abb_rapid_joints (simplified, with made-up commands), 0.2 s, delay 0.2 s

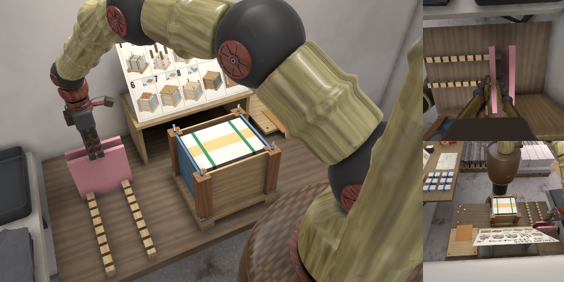R joints -9 58 23 49 0 49 -65, 790 115 190, 0 0 -100, 96 -29 1, 14. Torso joints 409. Base. Camera -40 346 917, 57 -48 -67, -67 -75 -3
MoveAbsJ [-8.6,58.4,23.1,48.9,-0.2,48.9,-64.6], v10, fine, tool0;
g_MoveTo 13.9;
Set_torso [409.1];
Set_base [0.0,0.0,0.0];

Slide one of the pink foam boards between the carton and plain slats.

MoveAbsJ [-8.6,57.6,23.1,49.4,-0.2,49.2,-64.7], v20, fine, tool0;
g_MoveTo 10.6;
Set_base [-0.1,0.1,0.0];
